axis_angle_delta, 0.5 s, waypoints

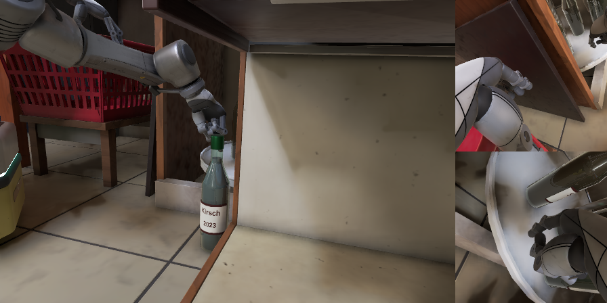R 717 -191 78, 4 -36 -93, 86 48 -14, 0, tips 27 85 102, 32 115 132, 5 44 71, -11 41 63. L 477 96 331, 0 0 -100, -100 0 0, 104, tips 9 10 133, 25 -112 135, 7 -113 135, -11 -113 131. Camera 395 -859 250, 47 85 -24, 88 -47 4

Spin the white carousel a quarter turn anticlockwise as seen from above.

right position: 2.2 8.0 -4.7; rotation: 0.52 -0.51 0.69 17.5; thumb: 0.0 0.0 0.0; index: -0.1 0.3 -0.1; middle: 0.0 0.0 -0.1; ring: 0.0 0.0 0.0
left position: 0.0 0.0 -0.1; rotation: 0.09 -0.78 -0.61 0.1
